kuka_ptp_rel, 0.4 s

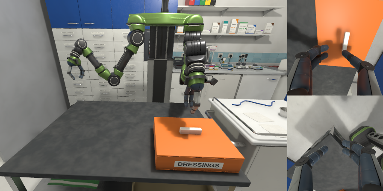R joints 70 26 123 24 -113 161, 280 -646 1061, 0 0 -100, -82 57 0, 35, tips 0 -26 145, 12 26 146, -12 26 147. L joints -15 45 85 -9 -92 -168, 708 68 1059, -3 0 -100, 100 0 -3, 34, tips 0 26 146, 12 -25 147, -12 -25 147. Torso joints 592. Base. Camera 1202 -119 1318, -92 -3 -39, -4 100 1

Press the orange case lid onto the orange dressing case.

END
